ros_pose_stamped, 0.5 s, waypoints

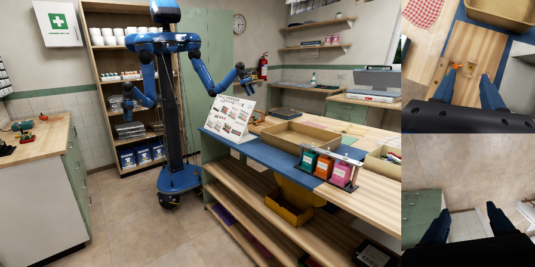R 326 -472 181, 22 -23 -95, 96 20 18, 69. L 553 448 266, 40 20 -90, 17 -97 -14, 46. Base. Camera 1711 -664 555, -82 45 -36, 50 87 -5
right_pose: {position: {x: 0.3259, y: -0.4717, z: 0.1807}, orientation: {x: 0.633, y: 0.757, z: -0.018, w: 0.162}}
right_gripper: {position: 0.0687}
left_pose: {position: {x: 0.5527, y: 0.4477, z: 0.2664}, orientation: {x: -0.971, y: -0.070, z: -0.211, w: 0.088}}
left_gripper: {position: 0.0457}
base: {forward: 0.0000, left: 0.0000, turn_left: 0.000}

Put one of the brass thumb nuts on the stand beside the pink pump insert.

right_pose: {position: {x: 0.3261, y: -0.4713, z: 0.1808}, orientation: {x: 0.633, y: 0.757, z: -0.018, w: 0.162}}
left_pose: {position: {x: 0.5892, y: 0.4643, z: 0.0671}, orientation: {x: -0.997, y: -0.072, z: -0.001, w: 0.001}}
base: {forward: 0.0001, left: -0.0002, turn_left: 0.000}
